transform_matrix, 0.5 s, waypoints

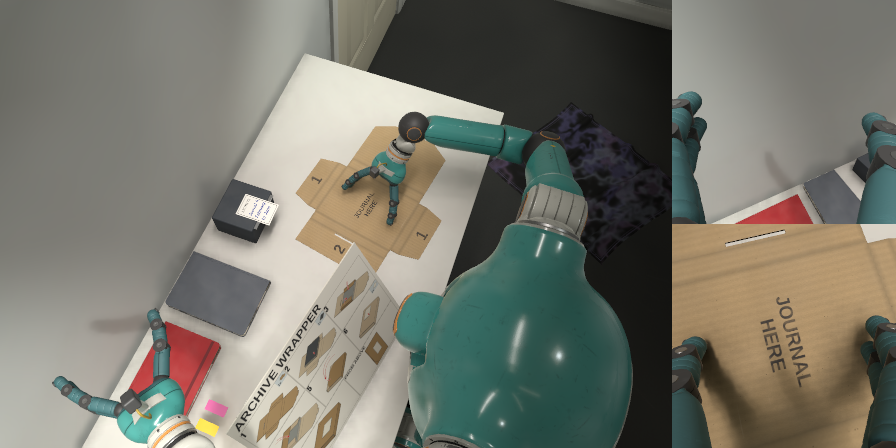R 394 -318 22, 21 53 -82, 95 -30 4, 126, tips 0 -75 146, 12 74 147, -12 74 147. L 540 295 465, 93 -35 -12, -36 -93 -3, 126, tips 0 75 145, 12 -74 147, -12 -74 147. Base. Camera 160 300 1239, 21 -39 -90, -90 -44 -2
right matrix: 0.228 0.952 0.206 0.394 0.790 -0.305 0.531 -0.318 0.569 0.042 -0.822 0.022; gripper: 0.126; thumb: 0.000 -0.075 0.146; index: 0.012 0.074 0.147; middle: -0.012 0.074 0.147
left matrix: 0.102 -0.357 0.929 0.540 -0.066 -0.934 -0.352 0.295 0.993 -0.025 -0.119 0.465; gripper: 0.126; thumb: 0.000 0.075 0.145; index: 0.012 -0.074 0.147; middle: -0.012 -0.074 0.147
base: 0.000 0.000 0.000

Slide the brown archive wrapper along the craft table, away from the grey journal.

right matrix: 0.229 0.951 0.206 0.394 0.790 -0.305 0.531 -0.318 0.568 0.041 -0.822 0.016
left matrix: 0.102 -0.357 0.929 0.540 -0.066 -0.934 -0.352 0.295 0.993 -0.026 -0.119 0.465
